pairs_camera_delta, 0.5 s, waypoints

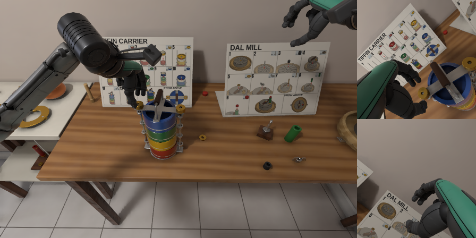R 295 -224 440, -10 17 98, -14 -98 16, 40, tips 15 19 124, 24 74 125, 6 74 125, -10 40 66, -22 39 60. L -115 -60 476, 1 69 72, -14 71 -69, 38, tips 15 -20 124, 24 -73 125, 6 -73 125, -10 -40 66, -21 -39 59. Base. Head 0 42. Camera 541, 0 -70 -72

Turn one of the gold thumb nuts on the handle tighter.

R: position x=+0 y=+0 z=+0 grip=+1 thumb thumb_x=+0 thumb_y=+0 thumb_z=+0 index index_x=+1 index_y=+0 index_z=-1 middle middle_x=+0 middle_y=+0 middle_z=+0 ring ring_x=+0 ring_y=+0 ring_z=+0 little little_x=+0 little_y=+0 little_z=+0 | L: position x=+0 y=+16 z=+16 grip=-4 thumb thumb_x=+0 thumb_y=-2 thumb_z=+0 index index_x=+0 index_y=+1 index_z=+0 middle middle_x=+0 middle_y=+1 middle_z=+0 ring ring_x=+0 ring_y=+0 ring_z=+1 little little_x=+0 little_y=-1 little_z=-1 | base forward=+0 left=+0 turn_left=+0.0
